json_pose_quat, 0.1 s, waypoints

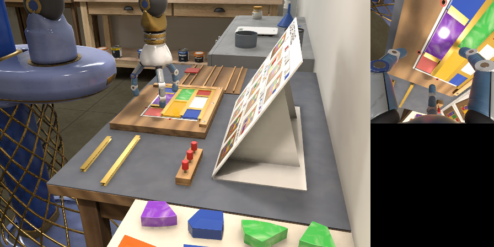R 410 -43 62, -1 0 -100, 100 0 -1, 117, tips 0 -64 147, 58 33 147, -59 34 147. Base. Camera 739 -929 435, -24 86 -45, 97 26 -2
{"arm": {"position": [0.410, -0.043, 0.062], "rotation": [0.004, -0.707, -0.707, 0.003], "gripper": 0.117, "thumb": [0.000, -0.064, 0.147], "index": [0.058, 0.033, 0.147], "middle": [-0.059, 0.034, 0.147]}, "base": [0.000, 0.000, 0.000]}

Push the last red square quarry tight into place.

{"arm": {"position": [0.416, 0.022, 0.061], "rotation": [0.005, -0.707, -0.707, 0.003], "gripper": 0.102, "thumb": [0.000, -0.062, 0.147], "index": [0.048, 0.027, 0.147], "middle": [-0.049, 0.028, 0.147]}}
